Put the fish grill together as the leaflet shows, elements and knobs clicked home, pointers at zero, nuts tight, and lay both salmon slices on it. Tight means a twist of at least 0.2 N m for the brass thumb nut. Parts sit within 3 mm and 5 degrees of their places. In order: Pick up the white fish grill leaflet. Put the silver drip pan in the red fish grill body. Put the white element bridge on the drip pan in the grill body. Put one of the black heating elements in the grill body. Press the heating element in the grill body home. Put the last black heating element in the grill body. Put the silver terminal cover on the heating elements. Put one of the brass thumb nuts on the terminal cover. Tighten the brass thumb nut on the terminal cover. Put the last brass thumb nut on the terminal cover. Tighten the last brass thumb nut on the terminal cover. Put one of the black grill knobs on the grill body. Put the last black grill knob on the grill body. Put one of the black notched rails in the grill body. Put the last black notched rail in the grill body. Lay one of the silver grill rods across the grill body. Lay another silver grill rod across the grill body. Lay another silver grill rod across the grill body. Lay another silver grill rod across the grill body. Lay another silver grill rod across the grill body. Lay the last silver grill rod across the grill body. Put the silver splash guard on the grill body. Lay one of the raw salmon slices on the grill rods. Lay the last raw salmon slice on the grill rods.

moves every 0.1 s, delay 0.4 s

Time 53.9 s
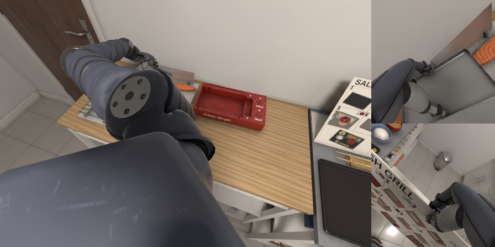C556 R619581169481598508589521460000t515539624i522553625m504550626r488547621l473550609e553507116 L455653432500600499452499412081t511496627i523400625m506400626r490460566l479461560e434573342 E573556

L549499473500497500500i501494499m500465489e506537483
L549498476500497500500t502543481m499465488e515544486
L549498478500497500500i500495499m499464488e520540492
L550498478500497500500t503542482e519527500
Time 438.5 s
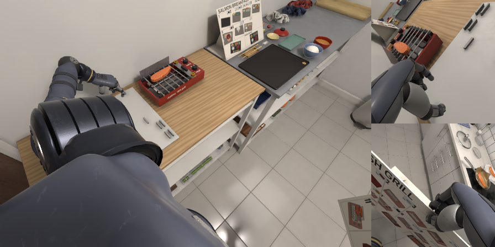C556 R634582220479598500598521499000t515539625i521553625m504550626r488547621l473550609e595507146 L416655391499600500406500467036t515489624i515418625m507457574r490460566l479461560e412601311 E549556

B500500569
B500500568
B500500564
L500500499 B500500555
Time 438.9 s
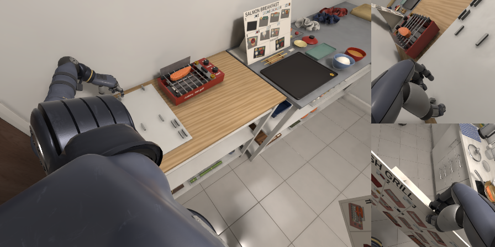C556 R634582221479598500598521499000t515539625i521553625m504550626r488547621l473550609e593507144 L415656390499600500406499467036t515489624i515418625m507457574r490460566l479461560e414601313 E549556

B500500544
B500500529
L501499500 B500500513
R500500498 L502499501
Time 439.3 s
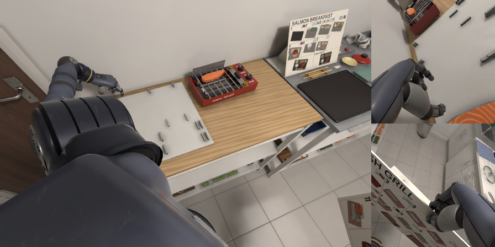C556 R634582221479598500598521499000t515539625i521553625m504550626r488547621l473550609e594507144 L415656390500600500406500467036t515489624i515418625m507457574r490460566l479461560e414601313 E549556

hold
hold
R500498500
hold
